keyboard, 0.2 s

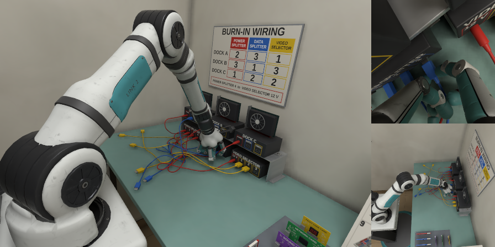R 172 481 882, 37 87 31, -71 49 -51, 39, tips 0 28 99, 13 0 143, 16 22 108, -16 22 108, -14 1 144. Base. Camera 1305, 2 36 93, 100 -6 0

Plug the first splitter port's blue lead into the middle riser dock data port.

> d2 r1 w2 x1
